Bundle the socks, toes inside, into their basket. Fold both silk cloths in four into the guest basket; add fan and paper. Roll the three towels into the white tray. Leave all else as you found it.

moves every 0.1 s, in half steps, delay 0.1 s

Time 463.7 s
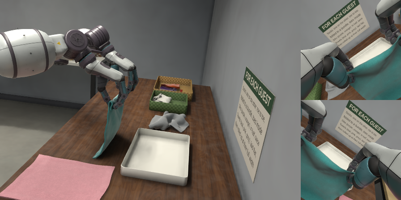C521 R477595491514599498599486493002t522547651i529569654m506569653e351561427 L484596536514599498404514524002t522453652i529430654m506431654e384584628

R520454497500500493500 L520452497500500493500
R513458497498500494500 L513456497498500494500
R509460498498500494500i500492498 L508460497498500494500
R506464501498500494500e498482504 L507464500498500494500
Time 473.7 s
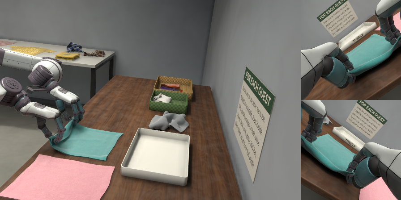C521 R417644501527596496596473493001t522547652i530569654m506568653e328587400 L424645546527596496407527524002t522453652i529429654m506430654e360615667

R468508504e496500498 L467508503
R468502504e495494496 L470504503
R468502504 L469502506
R469504506 L469504506
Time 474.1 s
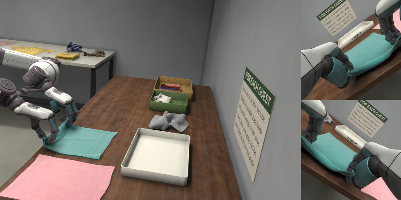C521 R409646502525597496596474493001t522547652i530569654m506568653e327587398 L416647547526596496407526524002t522453652i529429654m506430654e358616669

R474502505 L471502505501500502500
R482502503 L482502503
hold
hold
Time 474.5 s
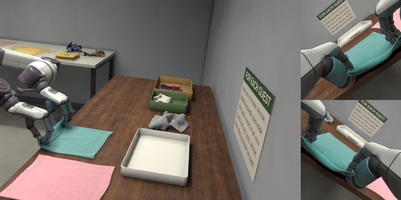C521 R405646503525597496596474493001t522547652i530569654m506568653e326588398 L412647548526597496406526524002t522453652i529429654m506430654e357616670

hold
hold
R504496499502500509500 L504498499500500510500
R509494498503500518500 L509494498500498520500
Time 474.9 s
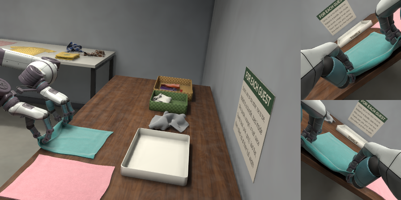C521 R405646503525597496597475493001t522547652i530569654m506568653e326588398 L412647548525597496406525524002t522453652i529429654m506430654e357616670

R513494497505502524500e508474504 L513492497501498524500
R510496497507502525500 L512494499502498526500
R512492499507502525500 L510492500502500526500e517478487
R510492497507502525500 L510492497501500524500e518478484
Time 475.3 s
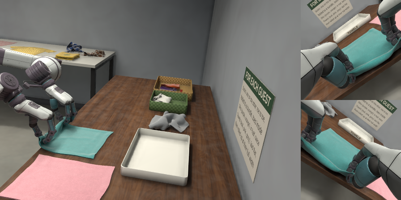C521 R407645502507600500599493491001t522547652i530569654m506568653e328584399 L414646547506600498403506523002t522453652i529430654m506431654e361613667

R513494497505500524500 L513494497501500524500m500503499
R518498497505500524500 L516498498501500524500
R518500497508498524500 L519500498501500524500
R518500497508498524500 L519500498499500526500
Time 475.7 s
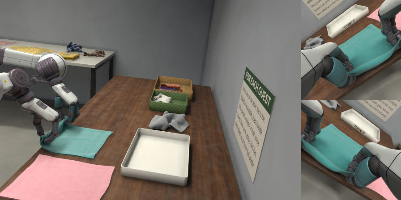C521 R409644502490599505599511492001t522546652i530568654m506567653e330582401 L416645547489599499403489523002t522453652i529430654m506431654e365610663

R518500497508498524500 L519500498499502526500
R518500497508500524500 L519500498501502524500
R518502497507500522500 L519500498500500523500
R519504495507498522500 L519502498500500523500
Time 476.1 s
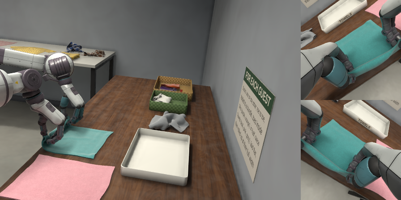C521 R412644502473596510596527493001t522546652i530568654m506567653e333582404 L419645546471596499407472524002t522454652i529430654m506432654e368610658

R520504497507498522500e519498518 L519504498500502523500
R522506496507498522500 L520508497500502523500
R520508497504498522500 L522510496501502522500
R519512495504498522500 L520512497501502522500
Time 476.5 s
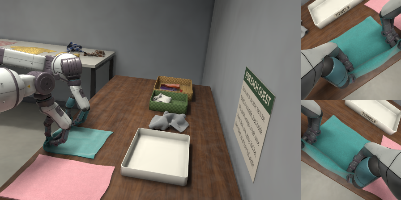C521 R415645501460591514591541496001t522546652i530568654m506567653e336582407 L422646546458591499412459525002t522454652i529431654m506432654e370609654

R520510497506500521500 L520510497501502522500
R522512496506500521500m500499500 L520510497501502522500
R520512497506498521500 L520510497501502522500
R519510498505498519500 L520508497500502520500
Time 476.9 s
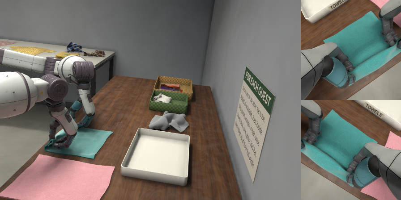C521 R419647500447583517584554499001t522546652i530568654m506567653e341584411 L426648545444583501420446526002t522454652i529431654m506432654e373610647

R513506497 L514506499500500513500
R504502499501500504500 L504502499501500504500
hold
hold
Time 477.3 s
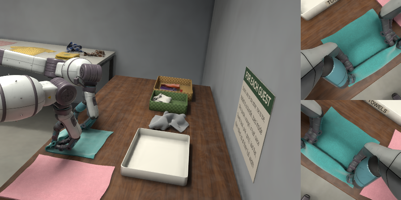C521 R421648500441578518580560501001t522546652i530568654m506567653e344586415 L428648545438578502425440526002t522454652i529431654m506432653e375610643

R500500500
Li500507498e502494503
R502498499499500498500t500504499i500498499m500503501e498492497 L503498500499500498500t500495498i500502499m500498500
R502496499499500496500t500494500i500508500m499511501 L503496500499500496500t500505500i501493500m500490501
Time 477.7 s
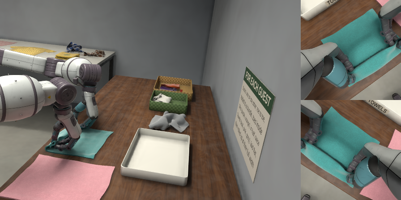C521 R421648500441578518580560501001t522546652i530568654m506567653e344586415 L428649545438579502424440526002t522454652i529431654m506432653e375610643

R503492500498500491500t499488501i500514500m499515501 L502494499500498493500t500512501i501487501m500485501
R503498500497500490500t499486501i500515501m500514501 L502498499499498488500t500514501i500486501m500486501
R504498499496502485500i500510501m500510501 L503498498499498486500t500510501i500491501m500489501
R503500500496502485500t500496500i500503500m500507501 L503500500499500486500t500504500i500497500m500492501
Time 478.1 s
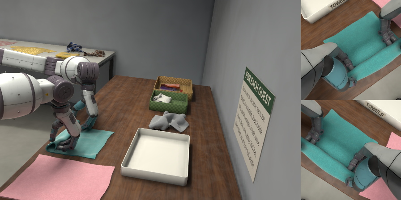C521 R421647500447583517584554499029t521533653i530583655m506581654e343584413 L429648545444583500420446525029t522467653i530417655m506418654e375609645

R503500500496502485500m500506501 L503500500499498486500m500494501
R504500499497500487500 L504500499499498486500m500495501
R504500499496500485500 L504500499501498484500
R504502499496502485500 L504502499501500484500m500498500
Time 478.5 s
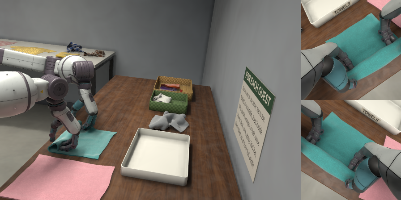C521 R423647500456589515589545497032t521533653i530583654m506586655e341584411 L430648545454589500414455525032t522467653i530417655m506414655e373609648

R504502499495502484500m500501500 L504502499501500484500m500499500
R504500499493502485500m500500501 L504502499501498484500m500501500
R506500501495500486500m500499500e495490494 L504500499499498483500
R506500501496500485500 L504500499499498483500m500501501
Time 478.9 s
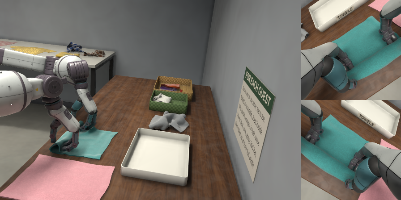C521 R424647500465593512593536494032t521533653i530583654m506586655e339583410 L431648545463593500410464524032t522467653i530417655m506414654e372609650

R504500499495502484500m500498499 L504500499498500484500m500502500
R504500499496502485500m500498500 L504498499499500486500m500502500e494494512
R503500500498500491500 L503500500
hold
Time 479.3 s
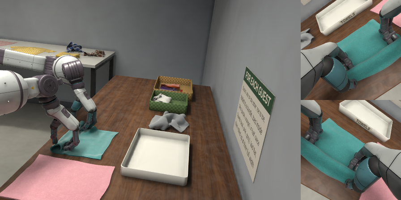C521 R425648499474596509596526493031t521533653i530583654m506584654e338582408 L432648544473596499406474524031t522467653i530417655m506416655e371610653

L500502500500500500500
L500502500
hold
R498500501499500498500t500498501i500503501m500503500 L500500500500500497500t500502500i500498500m500498500
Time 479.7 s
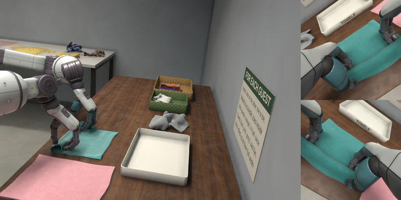C521 R425648499475596509596526493030t521533653i530583654m506583655e338582408 L432648544473596499406474524031t522468653i530417655m506416655e371609653

R500498500497500492500t500494501i500506501m500506500 L500498500500500493500t500506500i500494500m500494500
R500496500497500487500i500506500 L500496500499498488500
R500494500496500485500t500496500 L500496500499498486500
R497496500496502485500 L499494498499500483500m500499500
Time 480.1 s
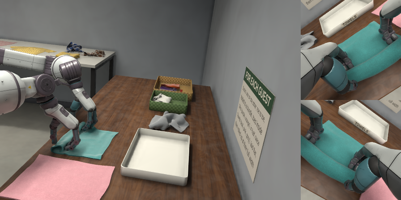C521 R426647499482598507598519493041t521527654i530589655m506589655e337582407 L433648544480598498405481523042t522473653i530411655m506411655e370610655

R500496500495502484500 L499496498499500483500
R500496500497500482500 L498496501499500483500
R500496500495500484500 L500498500498500484500
R500498500496500485500e494496495 L502498499498500484500
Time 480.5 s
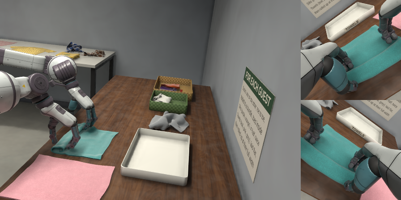C521 R426646499493600504599507492042t521527654i530589654m506589655e335583405 L433647544492600498403493523042t522473653i530411655m506411655e368610657

R503498500496500485500 L502498499499500483500
R503496500495500484500 L503496500499498483500
R503498500495500484500 L502498499499498483500
R503498500496500485500 L504498499499500486500
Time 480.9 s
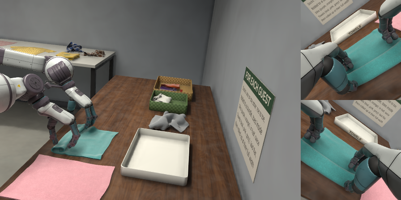C521 R427646499503600501600497491043t521527654i530589654m506589655e334582405 L434646544503600497403503522042t522473653i530411655m506411655e367611659

R507498500498500491500 L507500500
R512500499 L510500500500500497500
R513500497 L513500497
R513502497 L513500497
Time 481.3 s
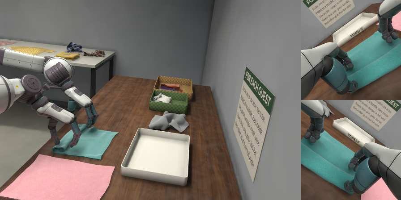C521 R429645499508600500599492491043t521527654i530589654m506589655e334583404 L436646544508600497403508522042t522473653i530411655m506411655e366612659

R513500497 L513500497
R512500499 L512500499e504492499
R512500499e504494502 L512500499
R513500497 L513500497
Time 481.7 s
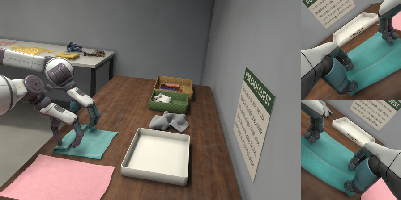C521 R431645499508600500599492491043t521527654i530589654m506589655e334584405 L438646543508600497403508522042t522473653i530411655m506411655e367612658

R513498497 L513498497
R512500499 L513498497
R512500499 L513500497
R512500499 L510502497
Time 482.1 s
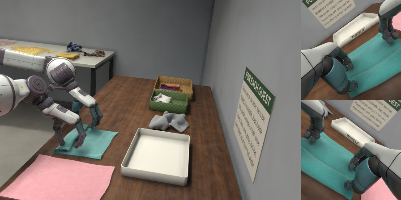C521 R434645498508600500599492491043t521527654i530589654m506589655e336583406 L441646543508600497403508522042t522473653i530411655m506411655e368611657

R509500498 L507500500
L503500500
hold
hold
R507500500 L506500498
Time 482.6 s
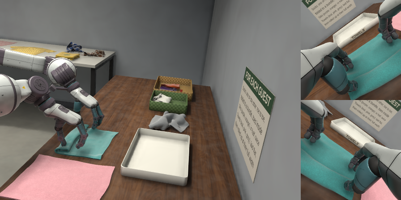C521 R435645498508600500599492491043t521527654i530589654m506589655e336583406 L442646543508600497403508522042t522473653i530411655m506411655e369611656

R513500497 L513500497
R518500497 L518500497
R518500497 L519502498
R518500497 L516500498
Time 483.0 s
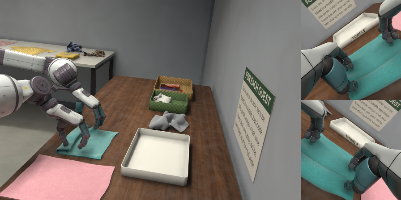C521 R438645497508600500599492491043t521527654i530589654m506589655e337583407 L445646542508600497403508522042t522473653i530411655m506411655e369611655

R516500498 L516500498
R517500499 L516500498
R517498499500500497500e504494505 L516500498499500498500
R512492499499500496500 L512492499499500496500
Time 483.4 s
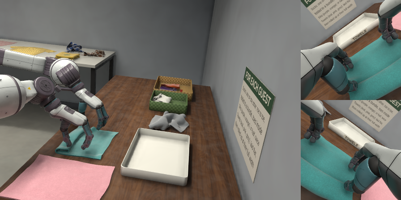C521 R442645497508600500599492491043t521527654i530589654m506589655e338583409 L449646542508600497403508522042t522473653i530411655m506411655e370611653

R506482498500500493500 L507484500498500494500
R502480499500500493500 L502480499500500493500
R500478500498500491500 L500478500498500491500
R481480505497500490500 L480480503499500488500
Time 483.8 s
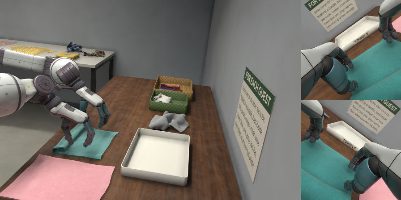C521 R443641497514599500599486491043t521527654i530589654m506589655e337582408 L450642542513599496403513522042t522473653i530411655m506411655e370610654

R458482507496502485500 L458482507499500486500e485498529
R443480511495500484500e477498477 L443480508499500483500e481496535
R444482510495500484500e479496479 L446478509499500483500
R466488506 L465488504500500490500
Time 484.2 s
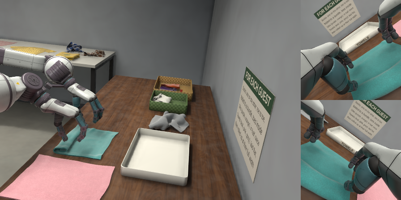C521 R435638498523597497597477492043t521527654i530589654m506589655e334582405 L442638543523597495405523522042t522473653i530411655m506411655e367610659

R488500501
hold
L502502499501500502500
hold
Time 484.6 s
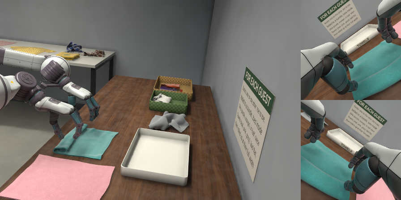C521 R432637499525597496596474492043t521527654i530589654m506589655e333582403 L439638543525597495406526522042t522473653i530411655m506411655e366611661

Li500499500
L500500500t518495501i500487501m500494502
Lt550469492i502459495m500472504
Lt564443473i505435483m500431494
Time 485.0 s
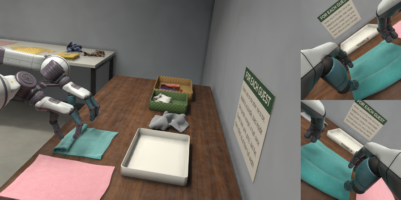C521 R432637499525597496596474492043t521527654i530589654m506589655e333582403 L439638543525597496406526522048t541467654i530396655m506402657e366610661

Lt547424452i507430468m500413474
Lt504423444i506451470m501432469
Li503478481
Lt486476480i501493492m500488488
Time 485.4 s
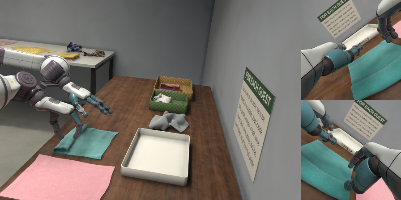C521 R432637499525597496596474492043t521527654i530589654m506589655e333582403 L439638543525597496406526522039t582379596i537326623m506315630e366610661

Lt491493495i500497496
Rt501500500 Lt497497498
Rt519508500i501514501m500506502
Rt550530491i502540497m499533504 Lt499500501
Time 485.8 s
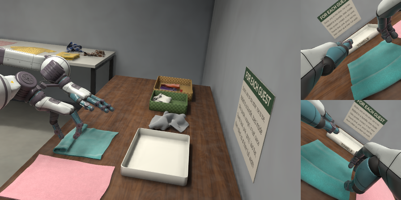C521 R432637499525597496596474492043t525528654i530592655m506590655e333582404 L439638543525597496406526522035t574372590i538323619m506311626e366610661

Rt564556473i505566482m500563497
Rt548574453i506570467m500578481
Rt505577444i505546472m501561475
Ri503519485
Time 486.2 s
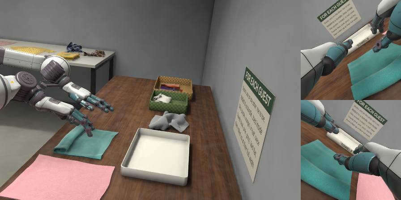C521 R432637499525597496596474492048t593602610i536669628m506671643e333582404 L439638543525597496406526522035t573372592i538323619m506310626e366610661

Rt483524482i502509491m501513489
Rt490507496i501505494m500509490
R496504501499500498500t496502500m500508491 L497502500
R480516503499500496500 L480516503499500496500
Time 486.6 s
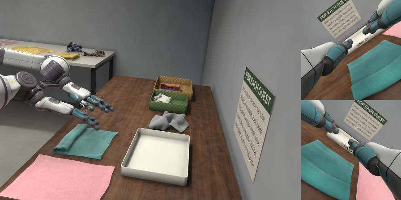C521 R432637499526597496596474492034t574627592i538677620m506687628e333582403 L439638543525597496406526522035t573372592i537323619m506310626e366611661

R459530506500502493500 L459532506500498493500
R448540507500502493500t501499500e485524487 L449540509498498491500
R446540509498500491500t499500500 L449540509498498491500
R448540507498500491500 L449540509500500493500
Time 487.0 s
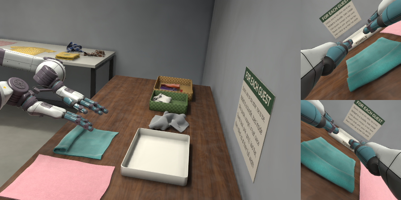C521 R423644500531595495595469491036t573627592i538677619m506689626e330587401 L430644545531595495407532521035t573372592i537323619m506310626e361616665

R449542509500502493500 L448544507500500493500e474524522
R449542509500502493500 L449542509500498493500e476522518
R449540509500500493500 L449540509500498493500e477524515
R453536508498500494500 L452538506499500496500e478524514
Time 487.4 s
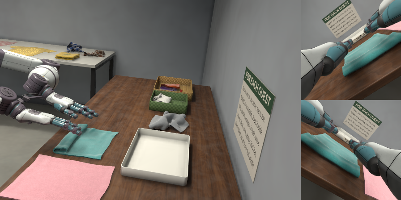C521 R413652502537593495592463491035t572628592i538677619m506689626e327594400 L420653546536593494409537520035t573372592i537323619m506310626e356621669

R459534506 L459534506499500496500e480520513
R465532507499500498500 L464534505
R464534505500500497500 L464534505500500497500
R464534505e494520499 L464532505500500497500
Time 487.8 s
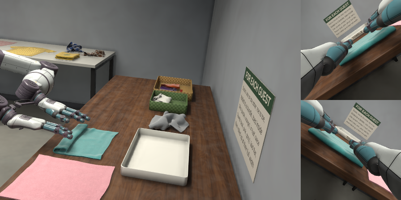C521 R405659503539592494591461491035t572628592i538677619m506689626e326599399 L412659548539592493410539519035t573372592i537323619m506310626e352625672

R464532505499500498500e497520502 L466530506500500497500
R478522504e501514504 L478526504
R490520503499500498500e501514504 L490522503
R498516501e502506503 L498514501
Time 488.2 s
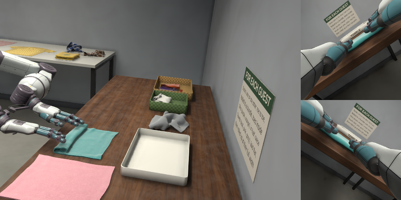C521 R400664504540591494591459491035t572628592i538677619m506689626e325602399 L407665548540591493411541519035t573372592i537323619m506310626e349629673

R500516500 L500514500
R500512500 L500514500
R497512500 L498514501
R497508500
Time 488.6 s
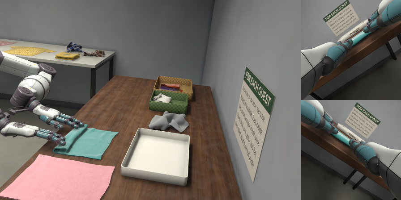C521 R400666504541591494591459491035t572628592i538677619m506689626e325603400 L407667548540591493411540519035t573372592i537323619m506310626e349630673

R500504500
hold
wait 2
R506500498 L506500498
R513500497 L515500496
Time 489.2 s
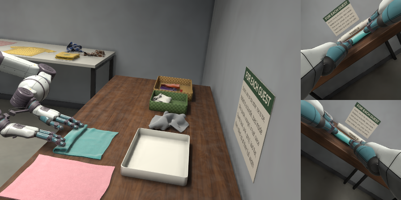C521 R400667504540591494591459491035t572628592i538677619m506689626e325604400 L407668549540591493411540520036t573372592i537323619m506310626e348630673

R519500495 L519500495
R520500497 L518500497
R519500498 L518500497e506492498
R517500499 L519500498
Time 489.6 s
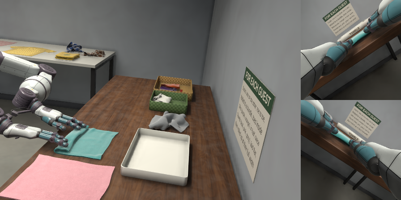C521 R404667503540591494591459491035t572628592i538677619m506689626e326604400 L410668548540591494411540520036t573372592i537323619m506310626e350630672

R518500497 L519500498
R518500497 L518502497
R518500497 L518500497
R518500497e505494504 L518498497
